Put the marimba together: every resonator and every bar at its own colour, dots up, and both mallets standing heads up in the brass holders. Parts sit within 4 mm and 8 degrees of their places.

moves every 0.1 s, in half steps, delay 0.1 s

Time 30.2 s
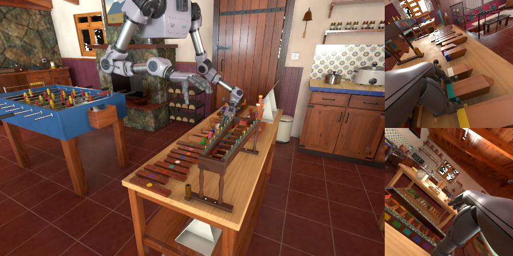C522 R505551458543587474581451469096t515488623i526605624m505606625r484606622l460602603e397523521 L558638602477597512533496594018t515476625i523430626m505457574r489460566l473462559e522537620

Lt500498499i500502499
Lt501496499i500504499m500500498r500500498l500500499
L500498500m500500497r500500497l500500498
L500490500t500494499i499505499m500500497l500500497
L501478501t500495499m500500497r500499498
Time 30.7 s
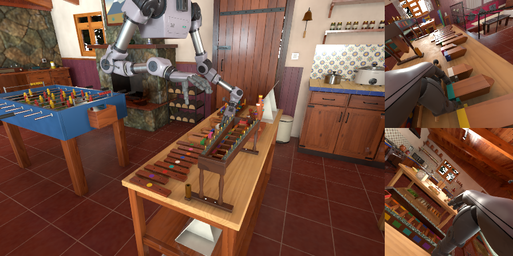C522 R505551458543587474581451469096t515488623i526605624m505606625r484606622l460602603e397523521 L558637602477597512533496594017t515475625i523430625m505457571r489460563l473462558e521537621

L501460501
L500442500
L499432499
L497434500
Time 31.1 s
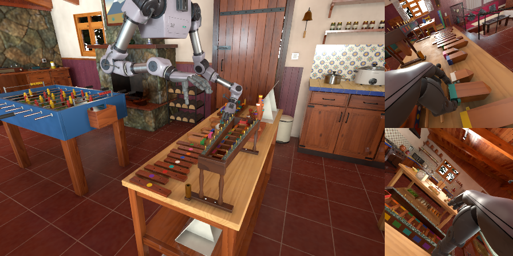C522 R505551458543587474581451469096t515488623i526605624m505606625r484606622l460602603e397523521 L558627602478597512533496594017t514475624i523430625m505457570r489459562l473462556e514536629

L500442500
L500454500
L500470500
L500482500
